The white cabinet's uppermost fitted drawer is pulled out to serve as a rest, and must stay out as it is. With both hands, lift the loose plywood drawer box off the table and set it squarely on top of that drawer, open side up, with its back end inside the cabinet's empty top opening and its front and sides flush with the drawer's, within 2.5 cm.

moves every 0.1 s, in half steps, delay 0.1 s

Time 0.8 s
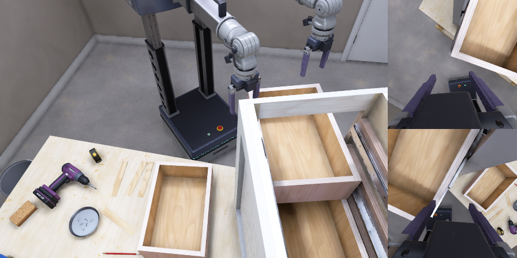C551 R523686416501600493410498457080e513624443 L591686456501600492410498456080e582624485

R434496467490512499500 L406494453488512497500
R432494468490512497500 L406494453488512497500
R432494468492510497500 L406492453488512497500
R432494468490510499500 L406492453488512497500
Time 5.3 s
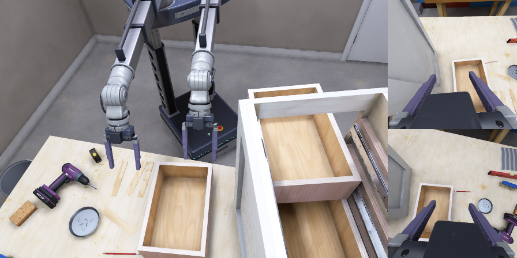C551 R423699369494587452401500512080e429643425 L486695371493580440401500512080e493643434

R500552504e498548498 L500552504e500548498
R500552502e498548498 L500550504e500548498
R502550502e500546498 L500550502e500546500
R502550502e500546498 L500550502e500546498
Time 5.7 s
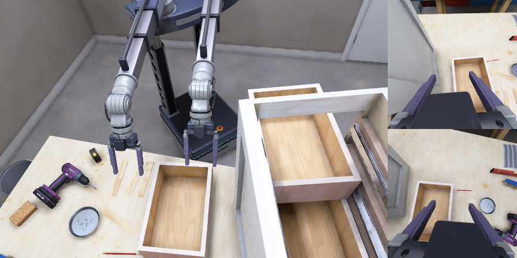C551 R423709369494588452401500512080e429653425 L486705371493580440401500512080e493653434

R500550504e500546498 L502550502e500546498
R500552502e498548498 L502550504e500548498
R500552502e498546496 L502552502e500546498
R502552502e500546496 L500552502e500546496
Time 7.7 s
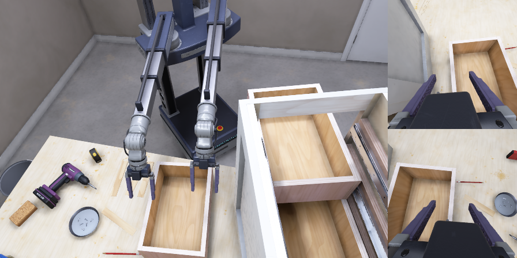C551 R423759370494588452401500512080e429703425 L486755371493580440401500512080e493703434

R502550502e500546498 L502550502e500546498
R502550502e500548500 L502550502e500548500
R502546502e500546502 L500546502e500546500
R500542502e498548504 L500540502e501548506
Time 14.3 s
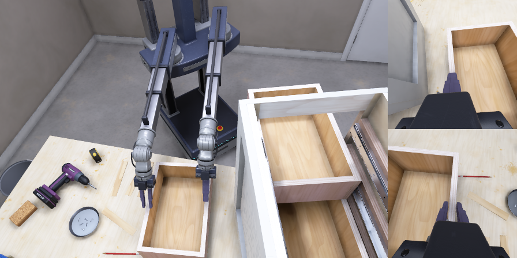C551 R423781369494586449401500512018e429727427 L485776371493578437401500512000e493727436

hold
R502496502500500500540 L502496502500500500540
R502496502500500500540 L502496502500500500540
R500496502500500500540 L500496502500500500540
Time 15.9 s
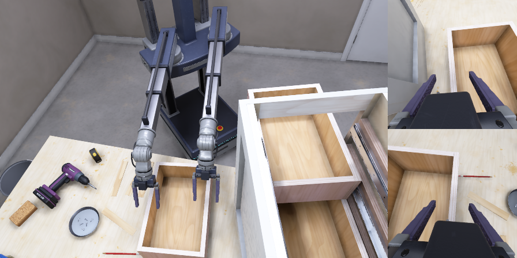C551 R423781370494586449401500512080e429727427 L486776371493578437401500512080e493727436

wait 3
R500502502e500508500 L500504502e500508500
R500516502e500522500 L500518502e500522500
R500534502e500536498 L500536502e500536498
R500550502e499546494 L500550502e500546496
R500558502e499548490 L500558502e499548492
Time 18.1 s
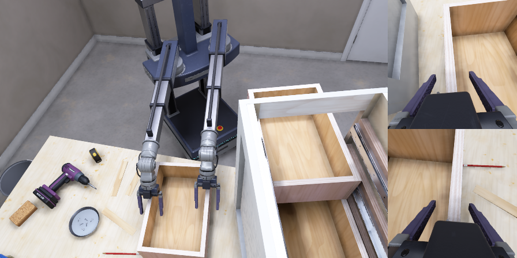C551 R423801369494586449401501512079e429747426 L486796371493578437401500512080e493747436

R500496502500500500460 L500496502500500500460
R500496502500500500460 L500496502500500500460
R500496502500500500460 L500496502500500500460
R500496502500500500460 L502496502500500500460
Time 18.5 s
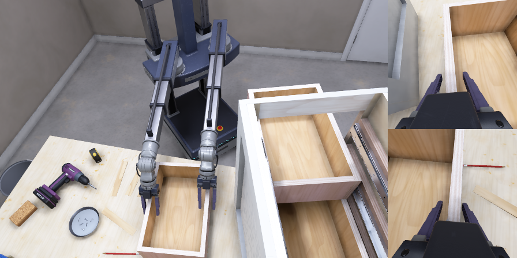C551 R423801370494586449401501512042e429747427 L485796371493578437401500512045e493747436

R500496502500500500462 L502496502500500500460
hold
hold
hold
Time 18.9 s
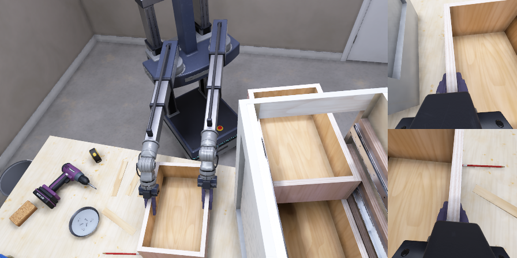C551 R423801370494586449401500512018e429747427 L486796371493578438401500512018e493747436

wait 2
R502494502 L498494502
R502486502e500490500 L498486502e498490500
R502472502e500478500 L498472502e498478500
R502452502e500462500 L498452502e498462500
R502436504e501454506 L498436504e498454504
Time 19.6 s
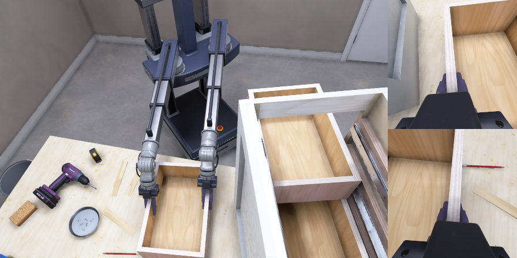C551 R423801369494586449401500512018e429745427 L486796371493578438401500512018e493745435

R503420506e502450516 L499422506e500450514
R503424506e502452516 L499426506e499452512
R503428506e503452508 L498432504e499452506
R502432504e502454502 L498436502e500454500
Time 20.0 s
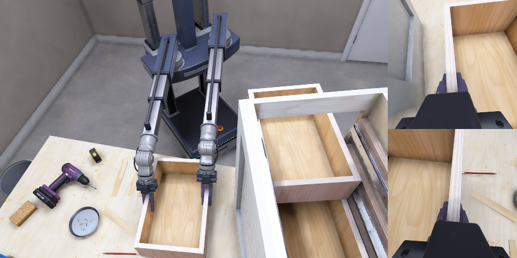C551 R423789370494584447401501512018e429735428 L486784371493576436401501512018e493735437

R502432502e502454502 L498436502e500454500
R502432504e502454504 L498434504e498454502
R502434504e502452502 L498436504e498452500
R502442504e502452496 L498446504e497452494
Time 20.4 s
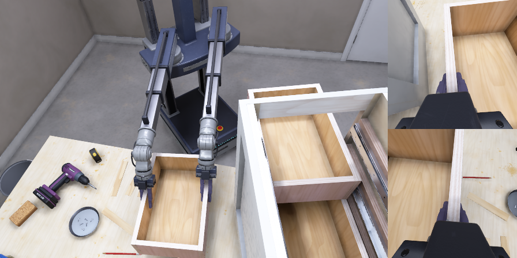C551 R423779369494585447401501512018e429726428 L486774371493576436401501512018e493726437

R502458504e501466488 L498460504e497466490
Re499488494 Le497488494
hold
hold
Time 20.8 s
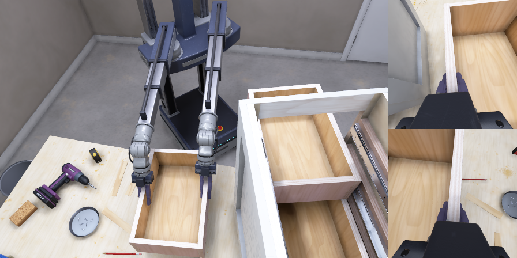C551 R423773369494586449401500512018e429718427 L486767371493578438401500511018e493718436

R502490504
R502484504 L498486504
R502478504 L498480504
R502470504 L498472504
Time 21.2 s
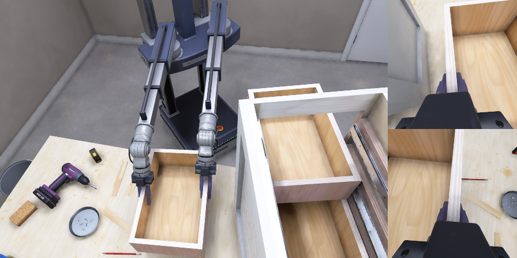C551 R423773369494586449401500512018e429718427 L486767371493578438401500511018e493718436

R503462506e501478506 L499464506e498478504
R503454506e501470506 L499456506e498470504
R502448504e501464506 L498450504e498464504
R502442504e500458504 L498444504e498458502
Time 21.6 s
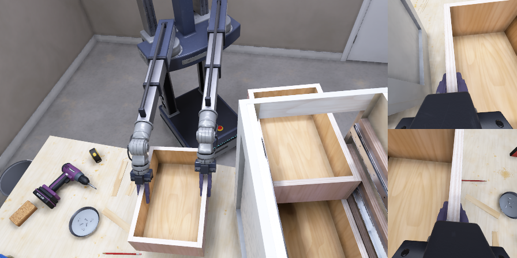C551 R423767370494586449401500512018e429713427 L486762371493578438401500512018e493713436

R502436504e501454506 L498438504e498454504
R502430504e501452510 L498432504e499452508
R502426504e501454510 L498428504e499454508
R502430504e501454508 L498432504e499454506
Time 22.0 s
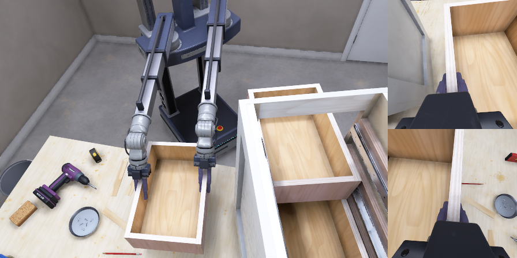C551 R423759369494586449401500512018e429703427 L486753371493577437401500512018e493703436

R503430506e501454506 L498434504e498454504
R502432504e502454502 L498436504e498454500
R502430504e502452504 L498432504e498452502
R502430504e500454504 L499434506e498454502
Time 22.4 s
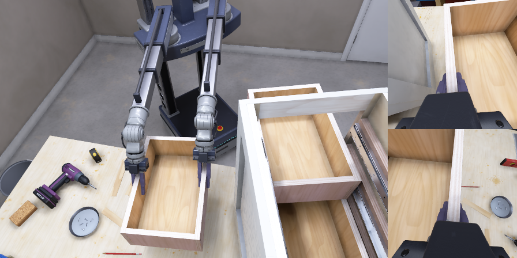C551 R423747369494585447401501512018e429693428 L486742371493576436401501512018e493693437

R501430506e500454504 L499434506e498454502
R503430506e500452504 L498434504e498452500
R502430504e502454504 L498434504e498454500
R502430504e502454502 L498434504e498454502
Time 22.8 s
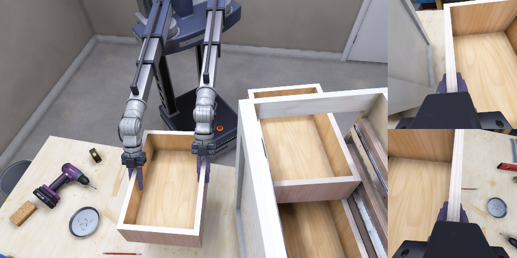C551 R423737369494585447401501512018e429683428 L486731371493576436401501512018e493683437

R503434506e500454502 L499436506e498454500
R501432506e500454502 L499436506e498454500
R503432506e502454502 L498436504e498454500
R502430504e502452504 L498434504e498452502
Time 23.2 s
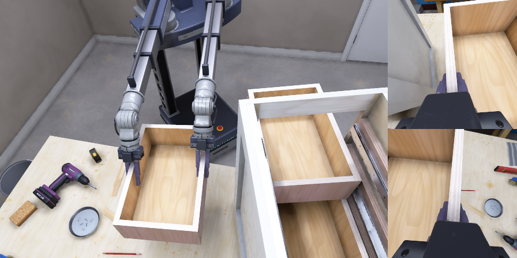C551 R423727369494585447401501512018e429673428 L486722371493576436401501512018e493673437

R503430506e502454504 L499434506e498454502
R503430506e500452504 L499432506e498452502
R503430506e500452504 L499434506e498452502
R503430506e502452502 L498434504e498452500
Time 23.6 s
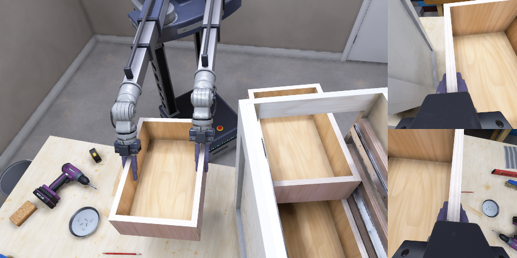C551 R423717369494585447401501512018e429663428 L486711371493576436401501512018e493663437

R503432506e502454502 L498436504e498454500
R503432506e502452502 L499436506e498452500
R503430506e500452502 L499434506e498452502
R503432506e500452502 L499436506e498452500
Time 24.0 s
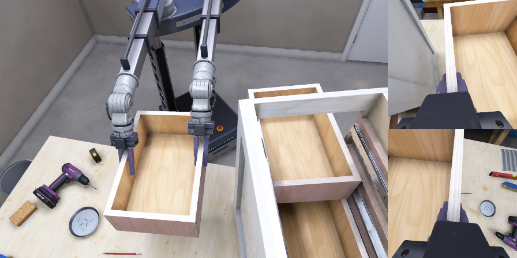C551 R423707369494585447401501512018e429653428 L486702371493576436401501512018e494653437

R503432506e500454502 L499436506e498454500
R503430506e502452504 L499434506e498452502
R503432506e500452502 L499434506e498452500
R503432506e500452502 L499436506e498452500
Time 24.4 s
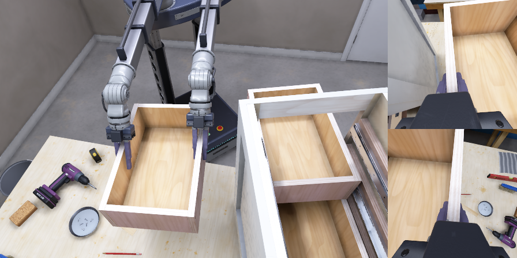C551 R423697369494585447401501512018e429643428 L486692371493576436401501512018e493643437

R503432506e502454502 L499436506e498454500
R503432506e502454502 L498436504e498454500
R503434506e500452500 L499436506e498452500
R503440506e500454498 L499442506e498454496
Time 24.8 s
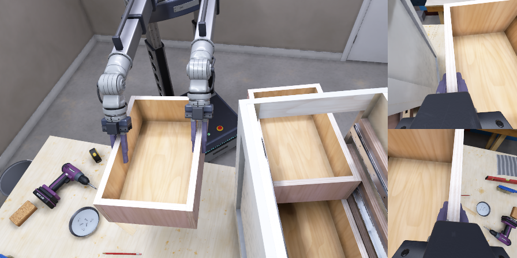C551 R423687369494585447401501512018e429633428 L486682371493576436401501512018e493633437

R503446506e499456494 L499450506e497456494
R503456506e499466490 L499458506e497466490
R503468506 L501470506500500500500
R503478506 L499480506
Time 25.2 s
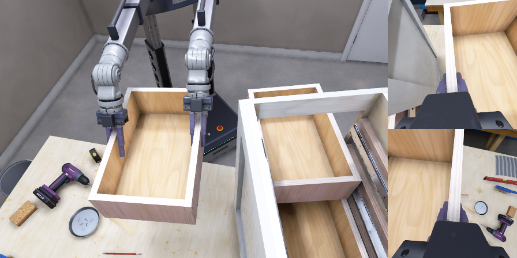C551 R423678369494586449401500512018e429623427 L486673371493578438401500511018e493623436

hold
hold
hold
R507490521 L503492522
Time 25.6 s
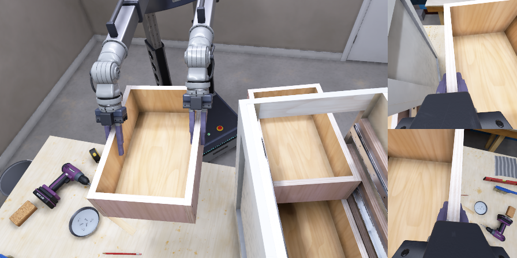C551 R423677369494586449401500512018e429622427 L486671371493578438401500511018e493622436

R511490539 L507492541
R515488563498498500500 L512490567
R517488579 L514490583498498500500
R519488594498498500500 L516490599
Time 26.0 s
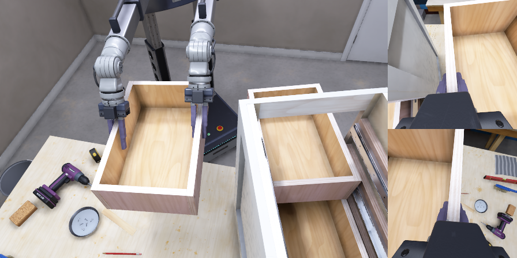C551 R424676377494586449401500511018e430622433 L487671379493578437401500511018e494622442

R522490602498498500500 L518490607498498500500
R526490606498498498500 L521492612
R529490607498498498500 L525492612498498500500
R530490605498498498500 L527492612498498500500
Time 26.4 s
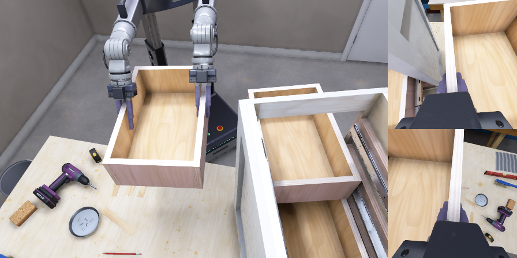C551 R428676396495585448400500510018e433622452 L491671399494577437400500509018e497622462

R532490603498496498500 L529492609498498500500
R536492603 L533494611498496500500
R542492600498496500500 L539494608
R549494595498496500500 L546496603498496500500
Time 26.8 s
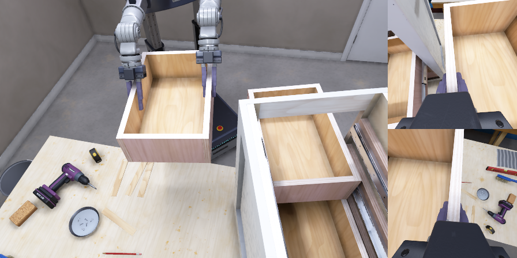C551 R434676416496585447400501508018e437622472 L497670420496577436400500507018e502622483

R557494588498496500500 L554496598498496500500
R566494581500494500500 L563496591500496500500
R577494572500494500500 L572496584500494500500
R587494558500494500500 L583496571500494500500
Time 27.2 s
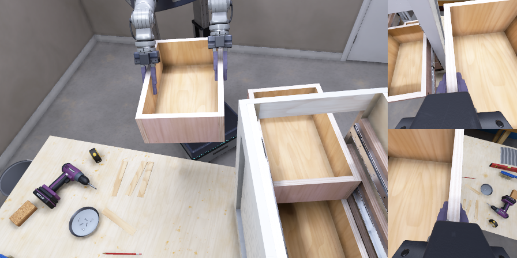C551 R446675432498585447400500505018e445622489 L509670438497577436400500505018e510622502

R596494545498494498500 L592496560498494500500
R604494530498492498500 L600496545498494500500
R609496518500492498500 L605496534498492500500
R612496507500492500500 L605498522500492500500
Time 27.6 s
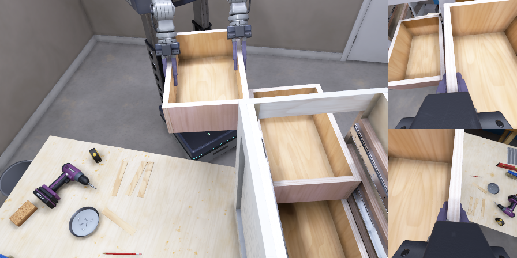C551 R465675440500585447400500501018e458622498 L528670449500576436400500501018e524622514

R611496499500492498500 L606496514498494498500
R610496493498494498500 L605496506498494498500
R609496489500494498500 L603496504498494498500
R607496488500494498500 L603496500500494500500
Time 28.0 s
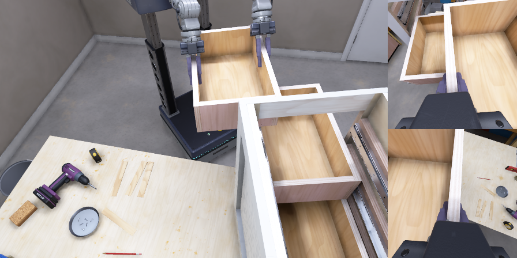C551 R487675439502584447400500496018e475622497 L549670450503576436400500496018e540622516

R607496486500494500500 L600496496500494500500
R607496484500494500500 L600496494500494500500
R605496482502492500500 L598496495500492500500
R597496483 L590496496
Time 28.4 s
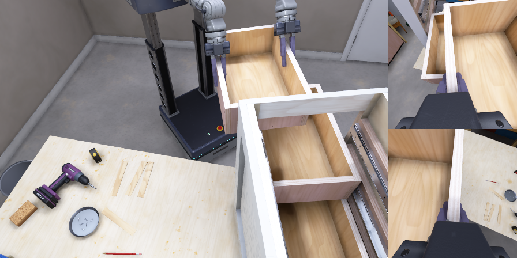C551 R509676435504585447400500492018e492622491 L570671449505577436400500492018e556622513

R587496486500494498500 L582496496500494498500
R571496490500496498500 L566496496
R560496493500496498500 L554496498500496498500
R544496495 L538496500
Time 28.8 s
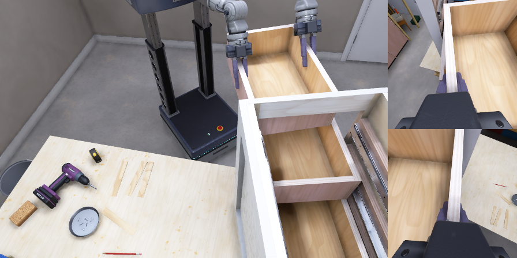C551 R526676431506585448401500489018e507622485 L587671447507577437401500488018e570622510

R530496499500498498500 L526496501
R514494502 L510494503
hold
L494494503
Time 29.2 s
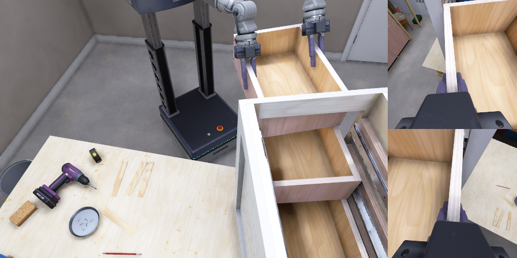C551 R532676430506585448401500487018e513622483 L592671447508578437401500487018e576622509

hold
hold
R497496494 L495496493500500500500
R496496482 L494496481
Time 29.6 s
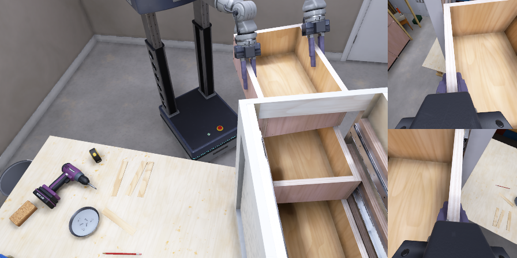C551 R532676430506585448401500488018e513622483 L592671447508578437401500487018e576622509

R495496474502500500500 L493496471
R495496472 L492496469
R497496472 L492496469
R497494474 L495494472
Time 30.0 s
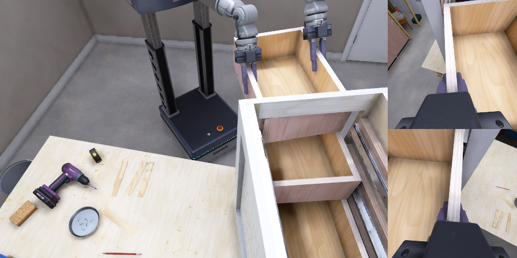C551 R531676423506586449401500487018e513622478 L592671440508578438401499487018e576622503

R497494478 L495494474
R498494482 L495494478
R497494488 L494494483
R497494492500502498500 L494494487498502498500
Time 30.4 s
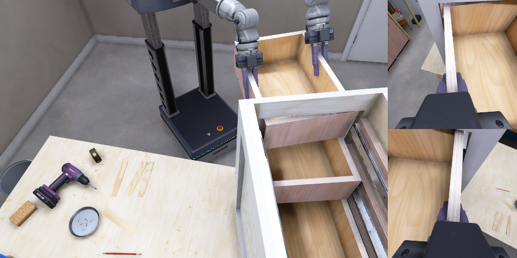C551 R532676418506586449401500487018e514622472 L592671435508578438401500487018e576622498

R498494496 L494494487
R498494496500504498500 L496494486498504498500
R498494496 L496494486
R498494496500504498500 L496494486498504498500
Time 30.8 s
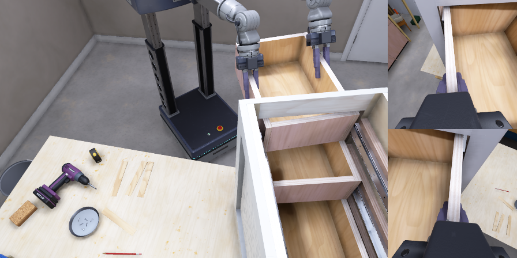C551 R532676416505586449401500489018e515622470 L593671432507578438401500489018e577622495

R497494494 L494494487
R497494494500504498500 L496494484500504498500
R499494492 L498492480
R501494490500504498500 L499492478500504498500
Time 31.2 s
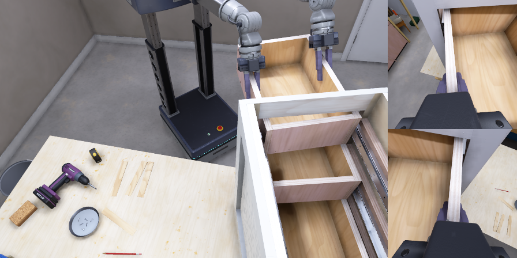C551 R533676414505586449400500491018e516622468 L594671429506578438400500490018e579622492

R502494484500504498500 L501492472498506498500
R506494479500506498500 L504494463498506498500
R507494471500506498500 L505494455498506498500
R506494463500506498500 L504494449500506498500
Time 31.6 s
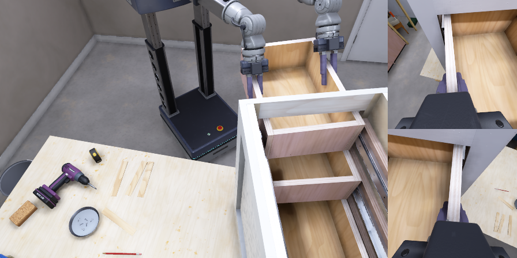C551 R534676409503586449400500494018e518622464 L596671422504578437400500494018e582622486

R505494457500504498500 L502494445500504498500
R505494453500504498500 L501492441500504498500
R504492451500504498500 L501492441498504498500
R503492453 L500492446
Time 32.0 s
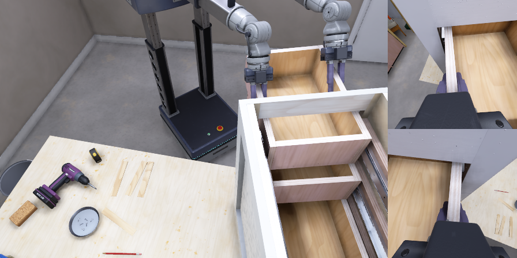C551 R535676399501586449400500497018e521622455 L597672410502578437400500497018e585622475

R501492458 L497492454
R498492466 L496492462
R499492476 L495492470
R498492484 L496492480
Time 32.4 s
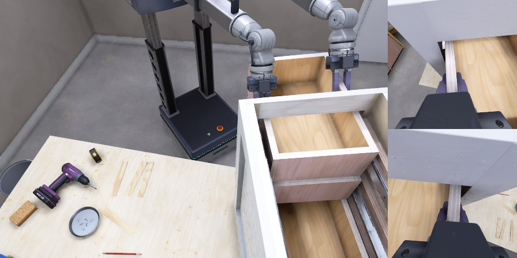C551 R536676390501586448400500498018e522622446 L598672401501578437400500497018e587622465

R499492492 L495492489
R498492498 L493492495
hold
L494492503
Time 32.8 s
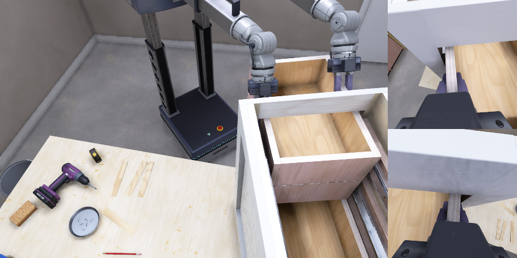C551 R536676387501586448400500498018e523622442 L598672398501578437400500497018e587622461

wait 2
R499494506e500508496 L494494503e498508496
R499500506e500512502 L494500503e496512500
R499504506e498516502 L494502503e496516500
Re500512498 L494500503e498512496
Le498506496
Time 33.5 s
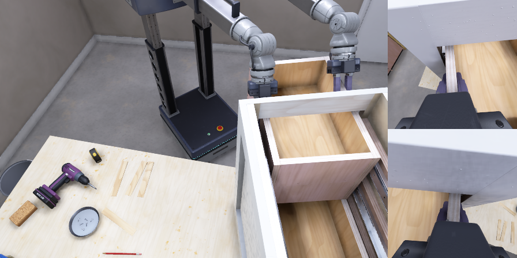C551 R536677387501586448400500498018e523623442 L598673398501578437400500497018e587623461

hold
hold
R498500504500500500526 L494500501500500500526
hold
hold
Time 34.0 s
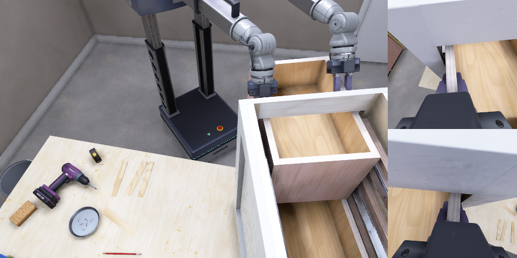C551 R536678387501586448400500498018e523624442 L598673398502578437400500497018e587624461

hold
L496498498
hold
hold
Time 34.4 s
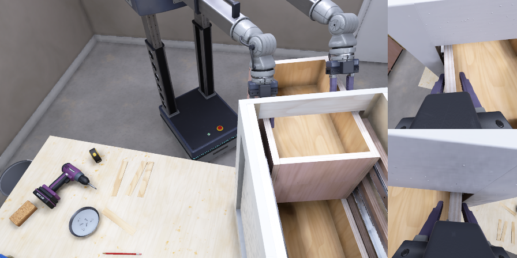C551 R536678387501586448400500498044e523624442 L597673398501578437400500497034e586624460

hold
L500496504
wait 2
L498496502
hold
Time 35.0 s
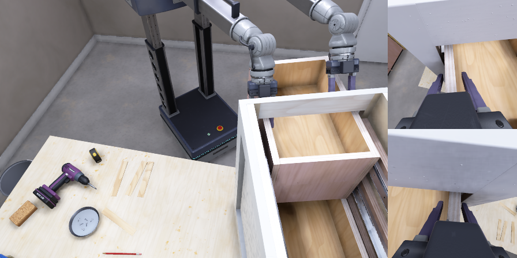C551 R536678387501586448400500498044e523624442 L598673398501578437400500497044e587624461

R499494506498500498536 L498494504498500500536
R498486518490500499500 L498486516492500499500
R498474532482500500500 L499474530486500500500
R498460551472500499500 L498462549478500499500
R499448561466500498500 L499452557472500499500
